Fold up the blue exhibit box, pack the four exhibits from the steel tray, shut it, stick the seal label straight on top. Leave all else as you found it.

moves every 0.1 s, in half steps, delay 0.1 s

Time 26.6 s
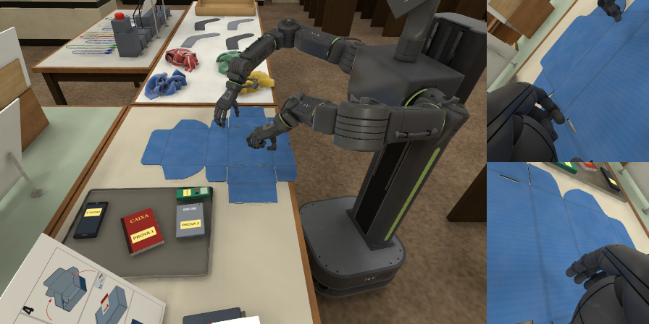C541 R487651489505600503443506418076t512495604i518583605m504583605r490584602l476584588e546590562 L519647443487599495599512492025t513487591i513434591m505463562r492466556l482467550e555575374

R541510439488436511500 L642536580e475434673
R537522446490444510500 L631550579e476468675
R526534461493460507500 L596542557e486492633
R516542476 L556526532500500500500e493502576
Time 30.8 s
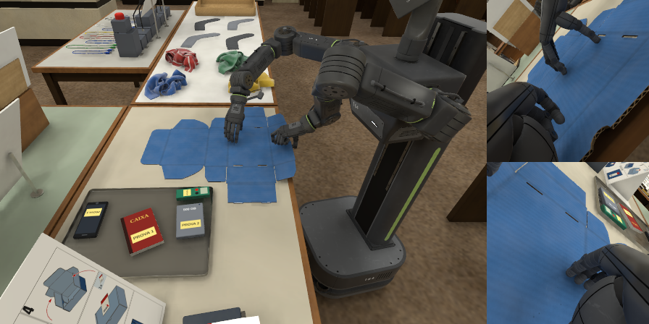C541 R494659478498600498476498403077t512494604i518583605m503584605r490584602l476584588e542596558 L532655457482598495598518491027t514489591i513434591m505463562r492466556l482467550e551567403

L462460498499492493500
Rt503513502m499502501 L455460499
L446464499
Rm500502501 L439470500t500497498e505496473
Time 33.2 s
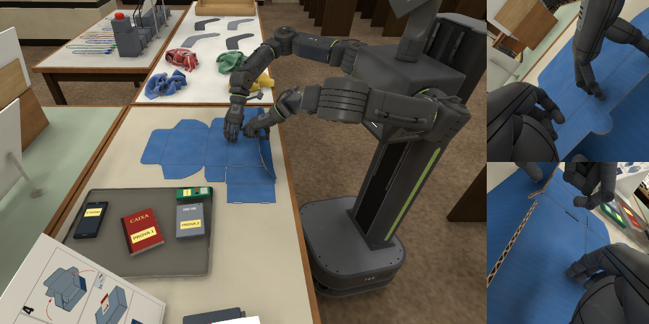C541 R493659478498600498475498403078t514494604i518583605m504584605r490584602l476584588e542596558 L511647455484598495598516493025t517486590i513434591m505463562r492466556l482467550e551573389

Rt502516503 L565490502
L555502503503496497500t499500500
R504530502t501515502m501496502 L548510504507492496500e501490513
L541516505510488496500t498501500e501486521
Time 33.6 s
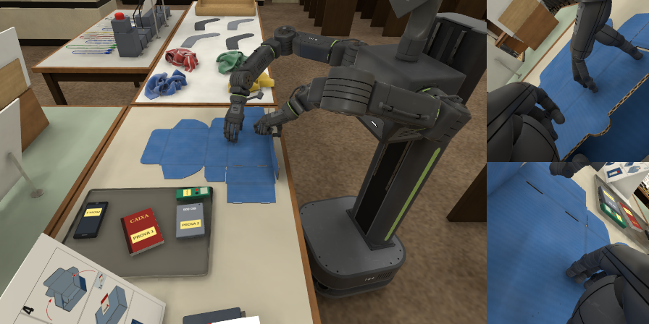C541 R493659478498600498475498403077t513495605i518583605m504584605r490584602l476584588e542596558 L520646456484599496599516495025t517486590i513434591m505463562r492466556l482467550e552570390

L535518505510488496500t497501500e501486524
L525514503507490496500
Rm500495502
Rt500514502
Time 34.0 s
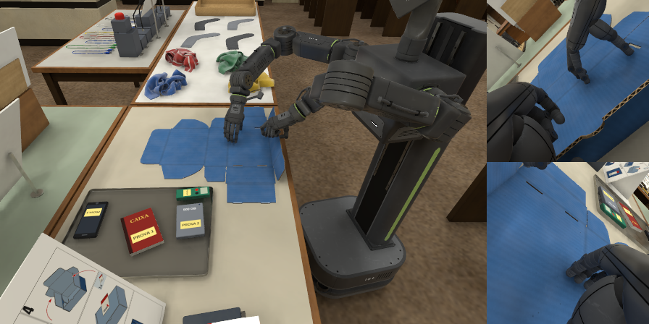C541 R493659478498600498475498403077t513495605i518583605m504584605r490584602l476584588e542596558 L525648457486599500599514502026t514487590i513434591m505463562r492466556l482467550e552569393

hold
R504530502
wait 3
Rm501494502 L497504500
Rt500513501m501494501 L496504501
hold
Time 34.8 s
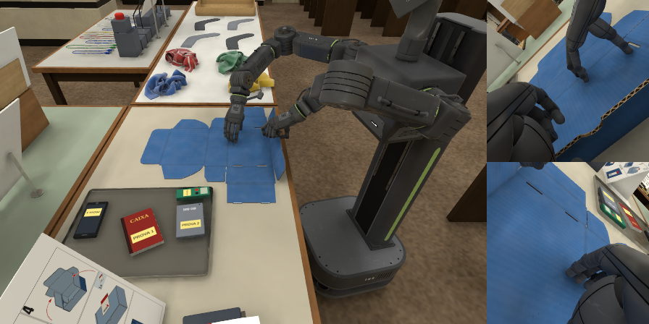C541 R493659478498600498475497403077t513494605i518583605m503584605r490584602l476584588e542596558 L525649457486599500599514502026t514487590i513434591m505463562r492466556l482467550e552569393

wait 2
Rt500514502
Rt499515502
R504520504t499513503i500502500m501496502r500502500l500501499 L501502499t500497500i501504500
R504496504 L506502497t500496500i501505500
R491478508499496496500m501496502 L510502496500502500500i500505500
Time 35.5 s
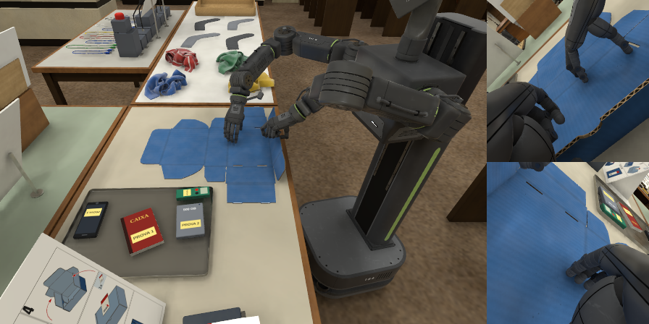C541 R493659479499600498475498403077t513495605i518585605m503584605r490585602l476584588e542596558 L525649457486599500599514502024t513486590i514436592m505463562r492466556l482467550e552569393

R459470509497490497500t499510502l500501500 L513500496t500497500i500505500
R425468511499482499500t499504501m500499500 L516498496i500505500
R399478510497476500500t500493499m499504499 Lt500498500i500505500
R396496510499474501500t501489498 L509500497t501497500i501505500
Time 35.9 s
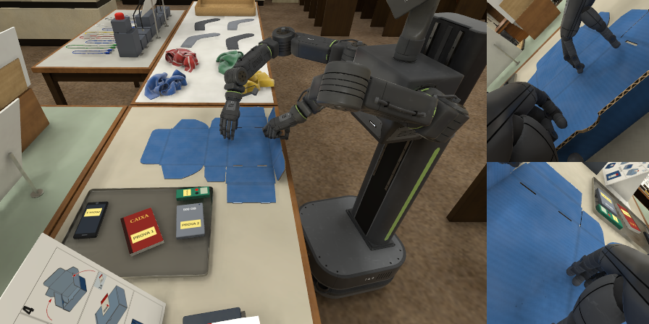C541 R486655480501600498481498402066t512505607i518585605m504581607r490586602l476585587e539597554 L527649457486599500599514501017t513483590i514442592m505463562r492466556l482467550e552569393

R418518507499480501500t501490498m499503499e454528428 Lt501496500i501505500
R449530504499488501500e470522448 Lt501496500i501505500
R477526502t500497499 Lt500496500i500505500
R493514501501498501500 Lt500496500i500505500
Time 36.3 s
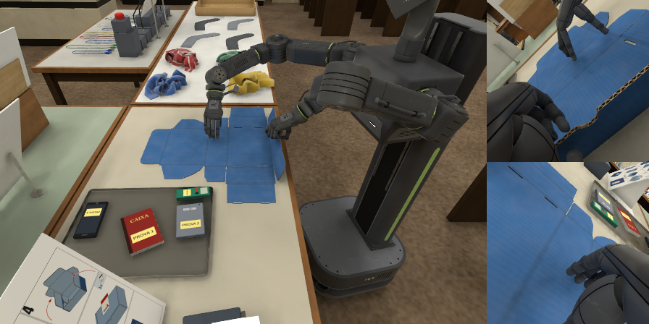C541 R473658482501600496492496400078t513494605i518585605m503585606r490586602l476585587e533601545 L527649457486599500599514501010t514478590i515448592m505463562r492466556l482467550e552569393

Lt500496500i500505500
Lt500496500i501505500
Lt500496500i501505500
Li501505499
